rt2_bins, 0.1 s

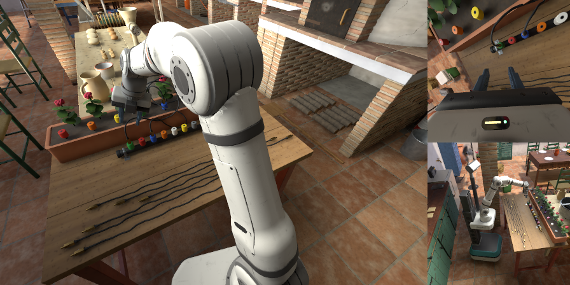R 592 295 1018, 15 36 -92, -5 -93 -37, 42. Base. Camera 2 131 1446, 68 -16 -71, -23 -97 0

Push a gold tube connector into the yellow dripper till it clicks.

0 116 138 126 133 143 116 157 128 128 128
